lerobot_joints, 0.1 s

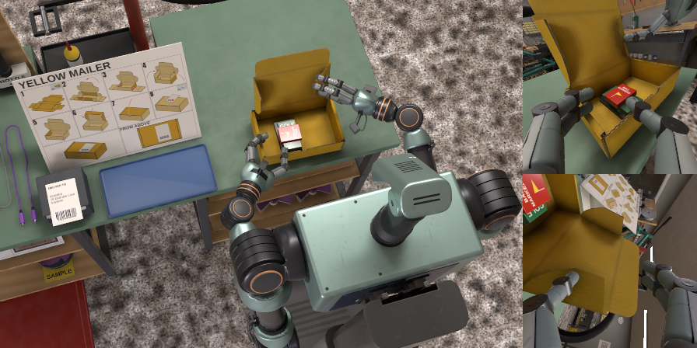R joints -7 2 112 72 -54 -82, 520 -68 1027, 63 77 -11, -15 26 95, 90, tips 0 -54 145, 12 54 147, -12 54 146. L joints -27 -3 115 67 -43 3, 438 80 920, 74 -62 -26, -67 -72 -19, 46, tips 0 32 146, 12 -31 146, -12 -32 147. Torso joints 769. Base. Camera -186 351 2583, 31 -12 -94, -27 -96 4
{"right_j1.pos": -6.7, "right_j2.pos": 2.4, "right_j3.pos": 112.3, "right_j4.pos": 72.3, "right_j5.pos": -53.9, "right_j6.pos": -81.6, "right_grip.pos": 72, "right_thumb_x.pos": 0.0, "right_thumb_y.pos": -53.7, "right_thumb_z.pos": 145.5, "right_index_x.pos": 11.5, "right_index_y.pos": 53.6, "right_index_z.pos": 146.8, "right_middle_x.pos": -11.5, "right_middle_y.pos": 54.0, "right_middle_z.pos": 146.4, "left_j1.pos": -26.9, "left_j2.pos": -2.9, "left_j3.pos": 115.3, "left_j4.pos": 67.1, "left_j5.pos": -43.0, "left_j6.pos": 2.9, "left_grip.pos": 36, "left_thumb_x.pos": 0.0, "left_thumb_y.pos": 31.7, "left_thumb_z.pos": 145.6, "left_index_x.pos": 11.5, "left_index_y.pos": -30.6, "left_index_z.pos": 146.3, "left_middle_x.pos": -11.5, "left_middle_y.pos": -31.7, "left_middle_z.pos": 146.8, "t1.pos": 768.6, "forward.pos": 0.0, "left.pos": 0.0, "turn_left.pos": 0.0}

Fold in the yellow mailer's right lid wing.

{"right_j1.pos": -7.0, "right_j2.pos": -0.8, "right_j3.pos": 107.4, "right_j4.pos": 79.0, "right_j5.pos": -48.8, "right_j6.pos": -94.9, "right_grip.pos": 71, "right_thumb_x.pos": 0.0, "right_thumb_y.pos": -52.3, "right_thumb_z.pos": 146.0, "right_index_x.pos": 11.5, "right_index_y.pos": 53.9, "right_index_z.pos": 146.7, "right_middle_x.pos": -11.5, "right_middle_y.pos": 54.1, "right_middle_z.pos": 146.3, "left_j1.pos": -26.8, "left_j2.pos": -2.5, "left_j3.pos": 114.1, "left_j4.pos": 67.2, "left_j5.pos": -43.0, "left_j6.pos": 2.1, "left_grip.pos": 41, "left_thumb_x.pos": 0.0, "left_thumb_y.pos": 37.5, "left_thumb_z.pos": 145.6, "left_index_x.pos": 11.5, "left_index_y.pos": -31.0, "left_index_z.pos": 146.4, "left_middle_x.pos": -11.5, "left_middle_y.pos": -32.7, "left_middle_z.pos": 146.5, "t1.pos": 767.8, "forward.pos": 0.1, "left.pos": 0.0, "turn_left.pos": 0.0}
